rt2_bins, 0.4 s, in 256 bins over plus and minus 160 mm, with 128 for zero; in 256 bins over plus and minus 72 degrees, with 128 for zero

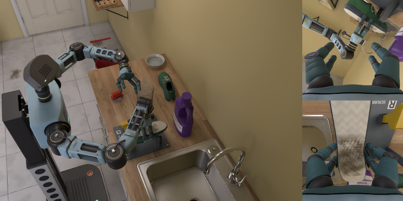R 502 -187 1053, -2 -1 -100, -1 100 -1, 65, tips 19 -42 131, 19 39 131, -19 42 131, -19 -45 131. L 489 13 1194, -8 -97 -24, 87 5 -49, 84, tips 19 50 131, 19 -50 131, -19 -50 131, -19 51 131. Base. Camera 209 -1060 2325, 24 63 -74, 94 -35 1

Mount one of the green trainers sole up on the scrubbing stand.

0 128 128 120 128 128 128 141 128 128 128 128 128 128 128 128 128 128 128 128 128 128 128 128 128 128 63 128 128 128 128 128 128 128 128 128 128 128 128 128 128 128
